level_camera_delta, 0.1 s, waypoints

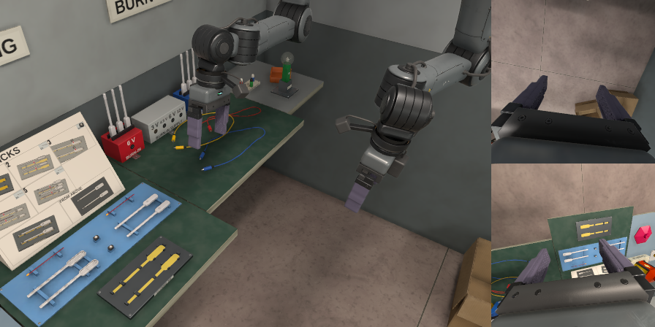R -78 559 784, -8 98 -19, -51 -20 -84, 94. L 249 576 621, -14 99 7, 56 2 83, 94. Base. Camera 1719, 1 63 77, 100 -2 0

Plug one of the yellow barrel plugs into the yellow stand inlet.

R477500499505468525500 L500500500 B500500501
